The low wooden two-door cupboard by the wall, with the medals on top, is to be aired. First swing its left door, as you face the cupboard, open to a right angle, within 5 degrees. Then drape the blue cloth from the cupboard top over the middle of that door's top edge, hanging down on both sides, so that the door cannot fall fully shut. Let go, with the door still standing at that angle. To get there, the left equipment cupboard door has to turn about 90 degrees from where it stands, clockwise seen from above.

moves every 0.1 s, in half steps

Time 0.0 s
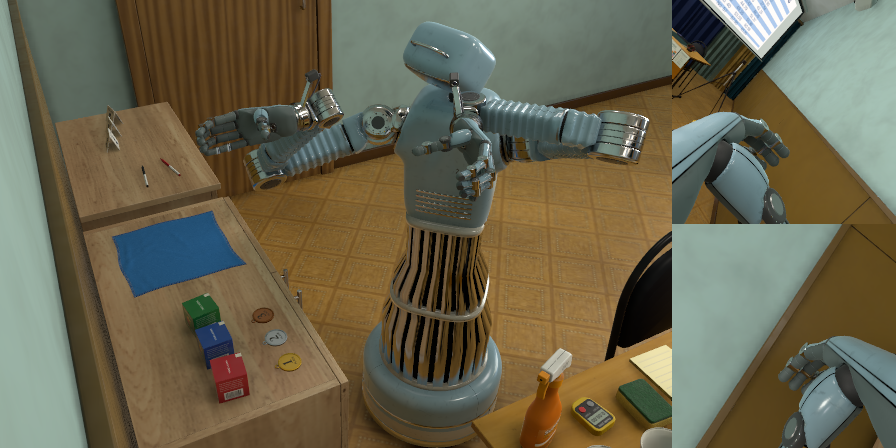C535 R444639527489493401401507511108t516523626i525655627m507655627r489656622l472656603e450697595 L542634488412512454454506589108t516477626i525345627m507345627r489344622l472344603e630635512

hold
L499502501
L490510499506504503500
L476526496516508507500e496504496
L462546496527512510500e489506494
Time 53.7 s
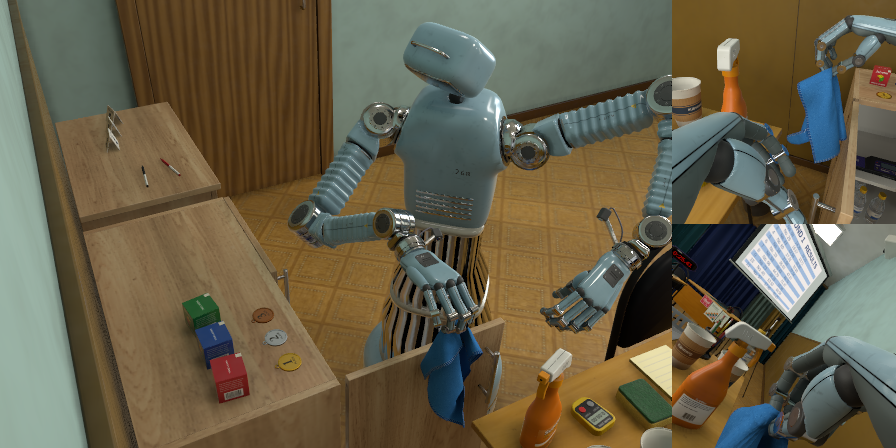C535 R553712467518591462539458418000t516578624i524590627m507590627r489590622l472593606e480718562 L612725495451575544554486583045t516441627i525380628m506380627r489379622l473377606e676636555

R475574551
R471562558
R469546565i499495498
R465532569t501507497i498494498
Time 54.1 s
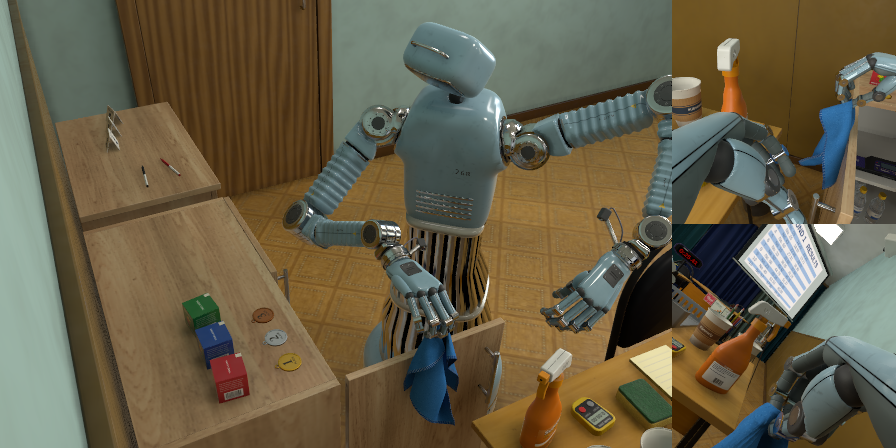C535 R547726479518591462539458418000t516578625i525590627m507590627r489590622l472593606e474727579 L612725495451575544554486583045t516441627i525380628m506380627r489379622l473377606e676636555

R465526572t501510496i498493497m499495498
R465526572t502512495i497491497m499494498
R468532564t502514494i497490496m499493497
R472542554t502516492i497489495
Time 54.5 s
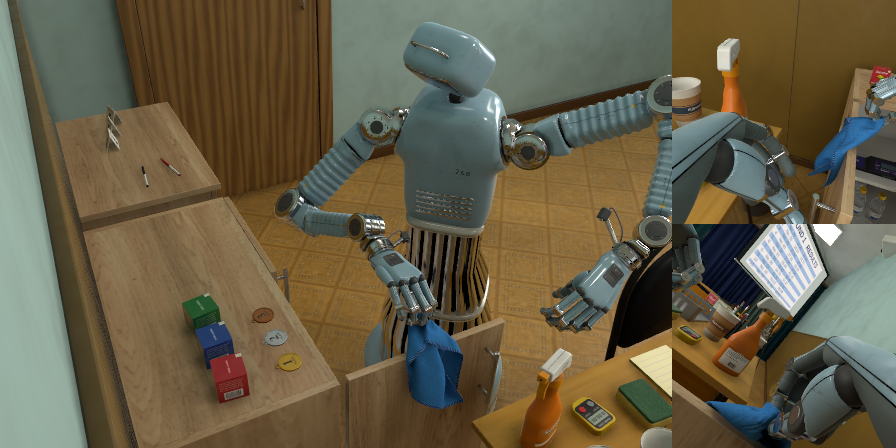C535 R539732495518591462539458418000t516578625i524590627m507590628r489590622l472593606e468729597 L612725495451575544554486583045t516441627i525380628m506380627r489379622l473377606e676636555

R478550545t502517492i498488495m498492497
R480554540t502514494i499489496m498493497
R486558528t502510496i499492497m499494498
R492560517t501506497i497495498m500495498
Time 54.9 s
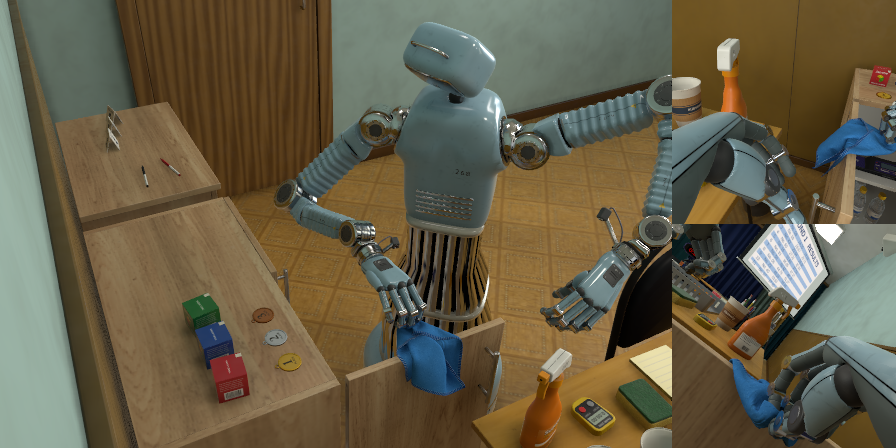C535 R535744503518591462539458418000t516579625i526590627m507590628r489590622l472593606e467730611 L612725495451575544554486583045t516441627i525380628m506380627r489379622l473377606e676636555

R497558506500500500500t501505498i497496498m500496498
R500554500m499496498
R501540496i499495498
R500526497
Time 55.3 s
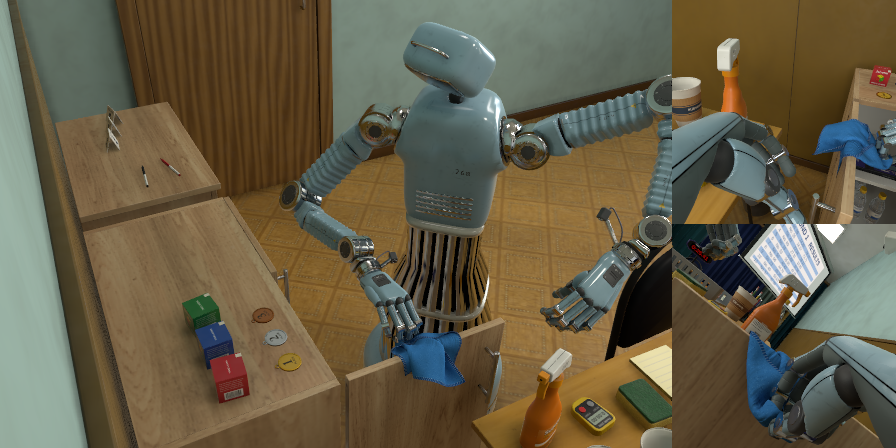C535 R535756503518591462539458418000t516578625i524590627m506590628r489590622l472593606e470733614 L612725495451575544554486583045t516441627i525380628m506380627r489379622l473377606e676636555

R501512499
hold
hold
hold
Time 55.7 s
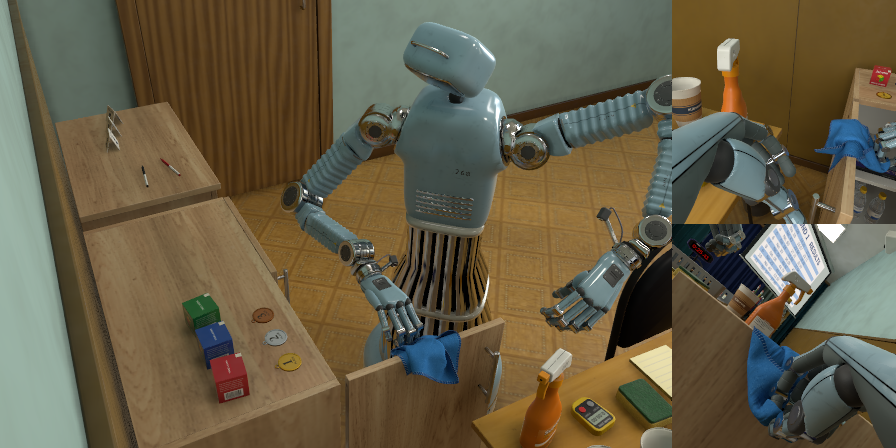C535 R535757503518591462539458418000t516578625i525590627m506590628r489590622l472593606e471734614 L612725495451575544554486583045t516441627i525380628m506380627r489379622l473377606e676636555

hold
hold
R497498500
hold
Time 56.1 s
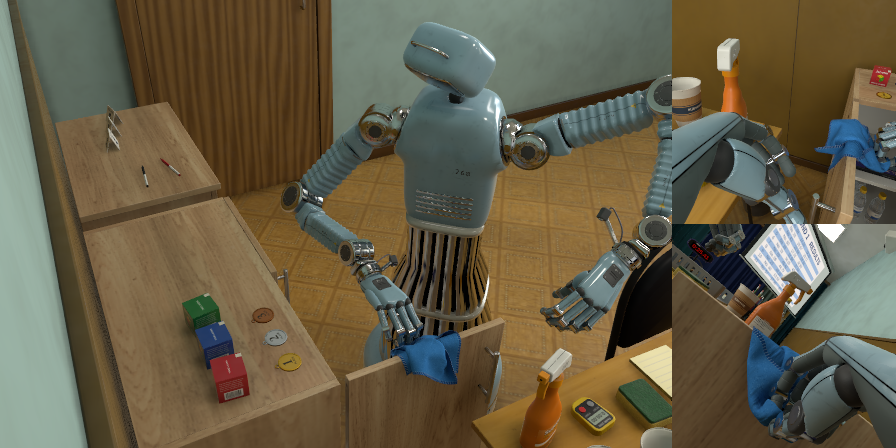C535 R535757503518591462539458418000t516578625i525590627m506590628r489590622l472593606e471734614 L612725495451575544554486583045t516441627i525380628m506380627r489379622l473377606e676636555

R500498500
hold
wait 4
Rt501504499i499497499m500498499r500502501l500502500
Rt500496503i501508501m501510501r499512502l499512502
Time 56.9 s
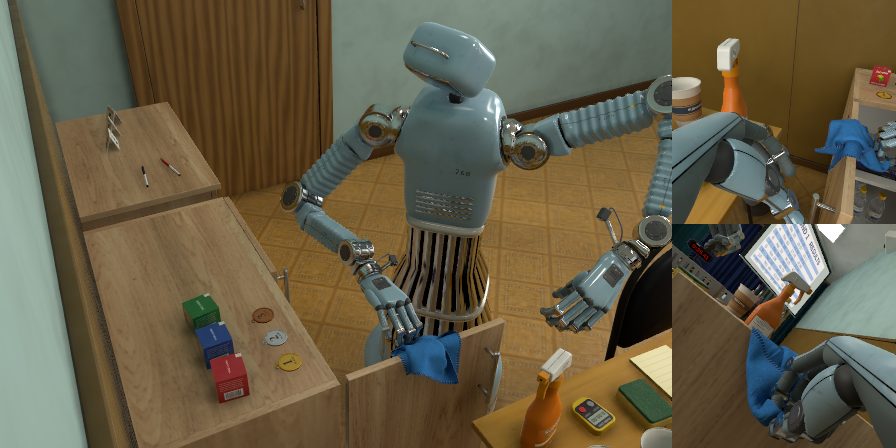C535 R535757503518591462539458418000t516578625i524591627m507591628r489591623l472594606e470734614 L612725495451575544554486583045t516441627i525380628m506380627r489379622l473377606e676636555

Rt500486504i502522501m500519501r500521502l499525502
Rt500479502i502529500m500525500r500525500l500527500
Rt500483500i500523499l501519498
Ri498513499m500515498r500513498l501511498
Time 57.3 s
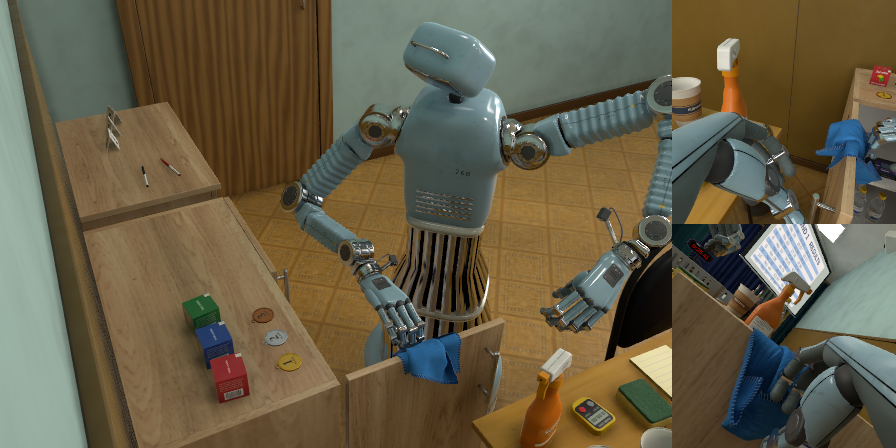C535 R535757503518591462539458418044t516558628i526620628m507616628r489618623l472623607e470734614 L612725495451575544554486583045t516441627i525380628m506380627r489379622l473377606e676636555

Rt500496501r500508499
Rt501499499
Rt501500498m500502500
hold
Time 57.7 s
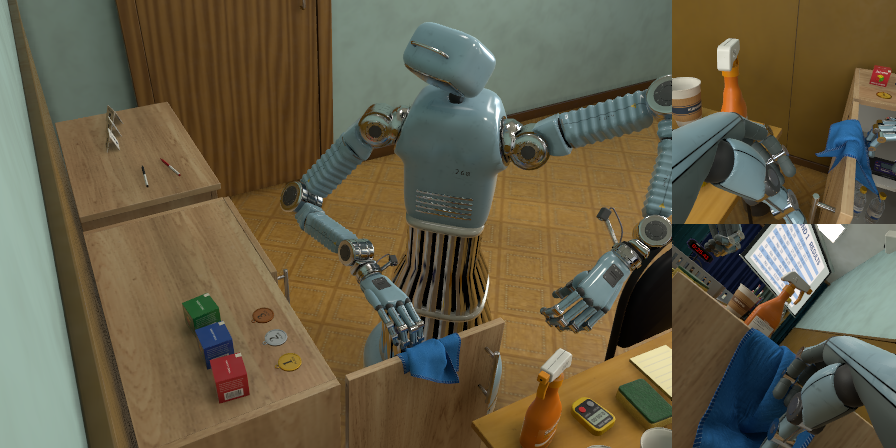C535 R535757503518591462539458418052t516555628i524623627m507623627r489624623l472627606e470734614 L612725495451575544554486583045t516441627i525380628m506380627r489379622l473377606e676636555

Rt500500499
hold
hold
hold
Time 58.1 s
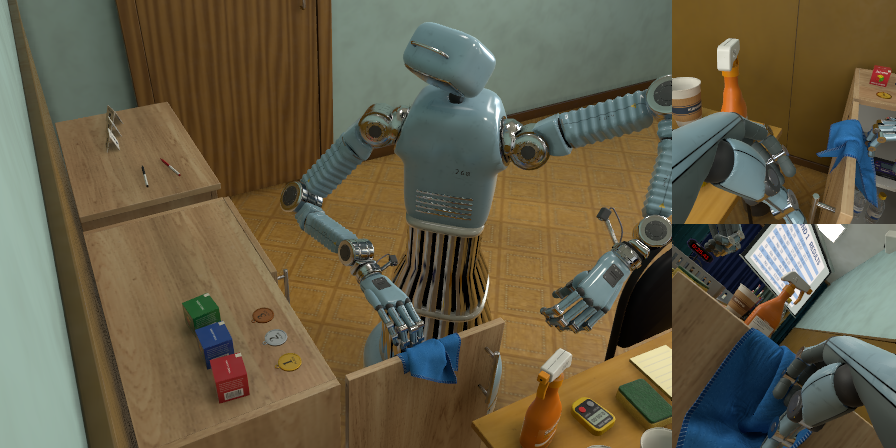C535 R535757503518591462539458418052t516555628i524623627m507623627r489624623l472627606e470734614 L612725495451575544554486583045t516441627i525380628m506380627r489379622l473377606e676636555

hold
hold
hold
hold
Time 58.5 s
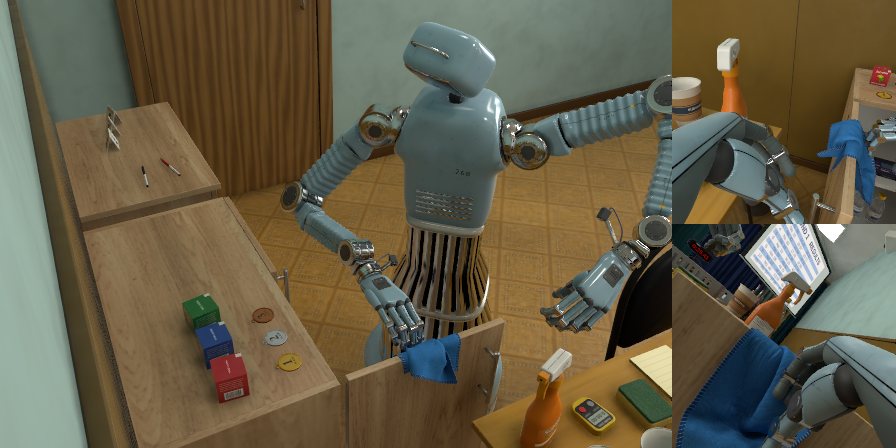C535 R535757503518591462539458418052t516555628i524623627m507623627r489624623l472627606e470734614 L612725495451575544554486583045t516441627i525380628m506380627r489379622l473377606e676636555

R497496506
R493488516
R489480526
R483472534
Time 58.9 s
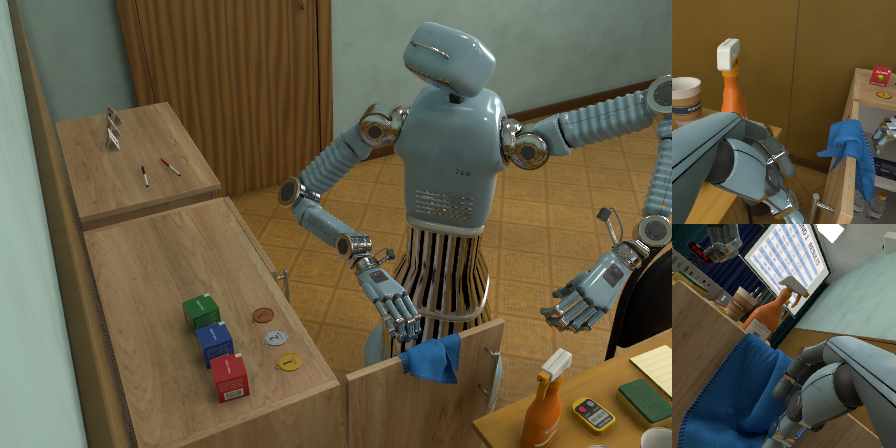C535 R533754507518591462539458418052t516555628i524623627m507623627r489624623l472627606e469732617 L612725495451575544554486583045t516441627i525380628m506380627r489379622l473377606e676636555

R478464545
R473456555
R469450562
R465446567
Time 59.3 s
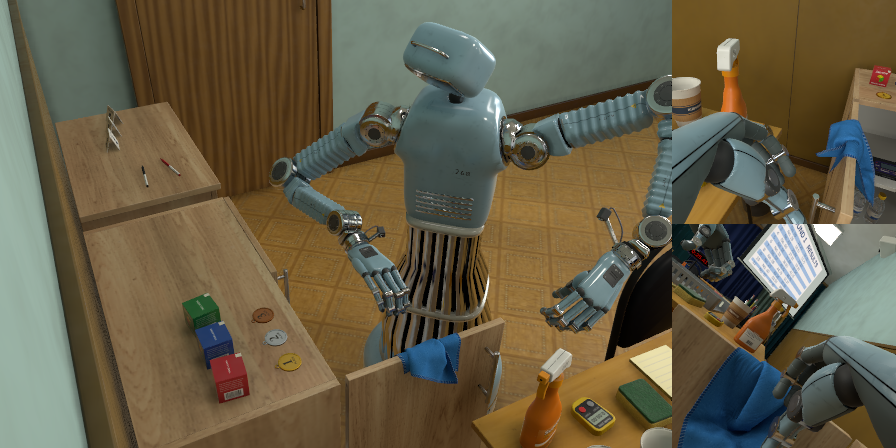C535 R527744520518591462539458418052t516555628i524623627m507623627r489624623l472627606e462723628 L612725495451575544554486583045t516441627i525380628m506380627r489379622l473377606e676636555

R471450561
R480464543e486454545
R490480524500498500500e509494534
Re511510520
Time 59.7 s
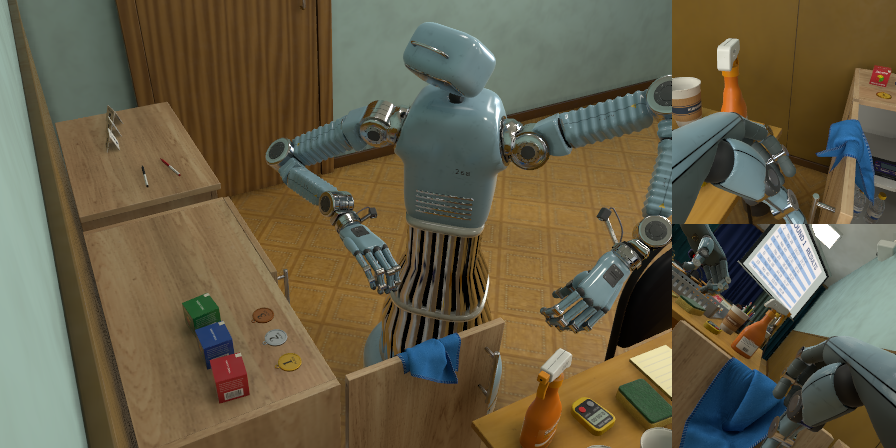C535 R523737528518591462539458418052t516555628i524623627m507623627r489624623l472627606e459714639 L612725495451575544554486583045t516441627i525380628m506380627r489379622l473377606e676636555

R499498501
hold
hold
L487500493497504500500t500495500i500505500m500505500r500505500l500505500
L472502486496506499500
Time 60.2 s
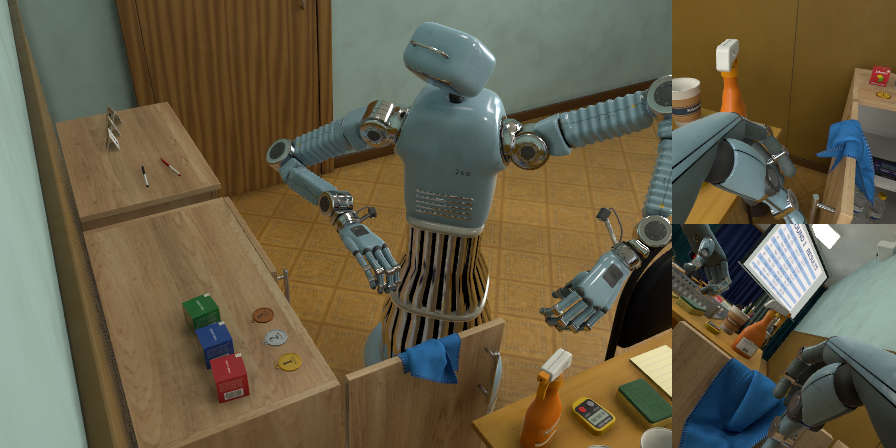C535 R523737528518591462540458418052t516555628i524623627m507623627r489624623l472627606e460714639 L611724495452576544555487582043t516441627i525381628m506381627r489380622l473378606e676636555

L456508479493510496500i500505500m500505500
L445508473490514496500t500496500m500501500r500502500
L440508472489516497500t500501500i500501500
L449506472490512499500t500493498i500505499m500503499
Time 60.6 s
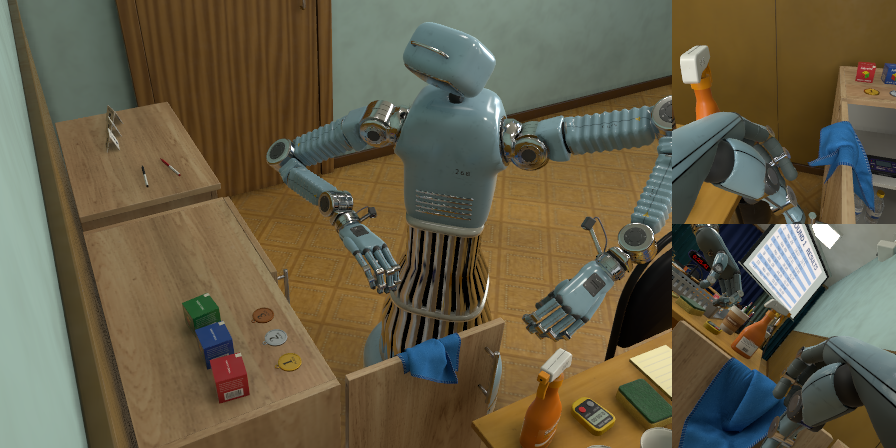C535 R523737528518591462539458418052t516555628i524623627m507623627r489624623l472627606e460714640 L600727490459580544563490577034t516436627i525386628m506385627r489385622l473382606e679648549

L456506473490510499500t500501499i501500500m500501500e524594484
L456506473490510499500t500501500i500499500
L449510475491510497500
L433518471487516496500
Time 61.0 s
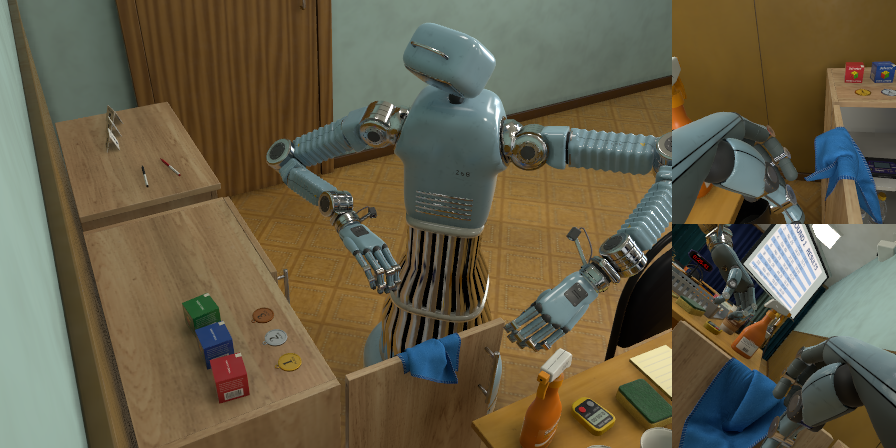C535 R523737528518591462540458418052t516555628i524623627m507623627r489624623l472627606e460714639 L590728484463583542569494572033t516436627i525386627m506386627r489385622l473382606e682666543

L414526465483522494500e459570425
L406536464483522494500e446554421
L411542471483520494500
L421554483487516496500
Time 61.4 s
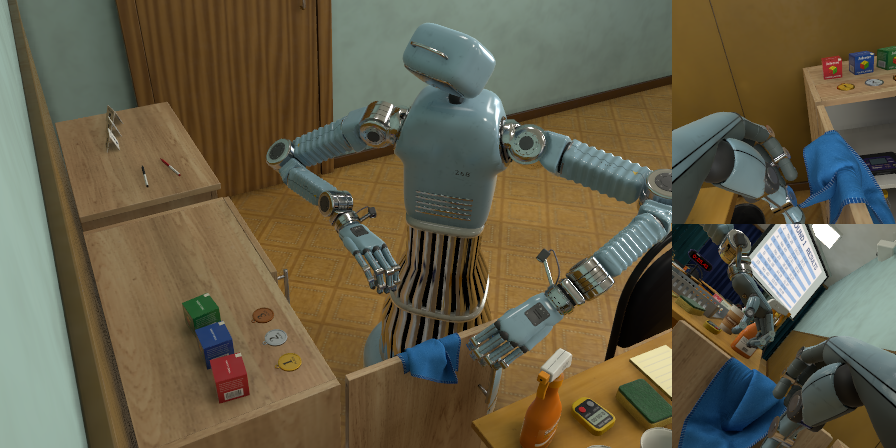C535 R523737528518591462539458418052t516555628i524623627m507623627r489624623l472627606e460714640 L571736477474589538580498560034t516436627i525386627m506386627r489385622l473382606e670680527

L431566493490510499500e450540456
R500500500 L448566505493504499500e462524471
L469558511e477512483
L485544513e487510490
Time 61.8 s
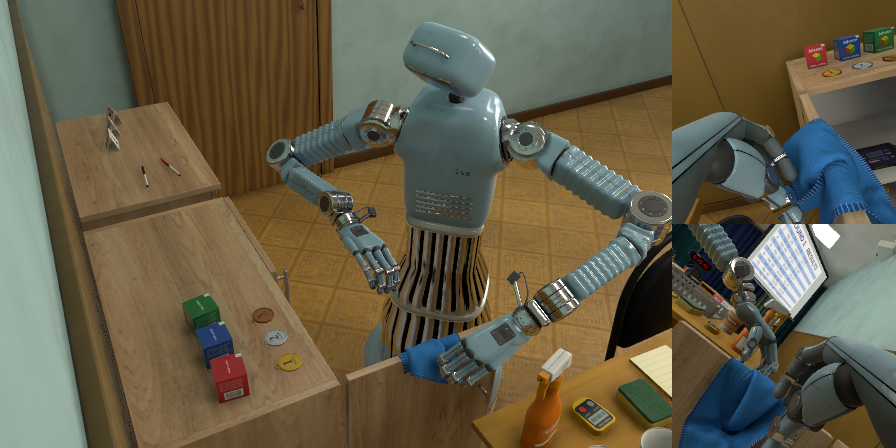C535 R523737528518591462539458418052t516555628i524623627m507623627r489624623l472627606e460714640 L559750477477591535583499556034t516436627i525386627m506386627r489385622l473382606e661687519

L493532510e493508496
L497520509e496504499
L500512506e499502499
L500504503e500502500
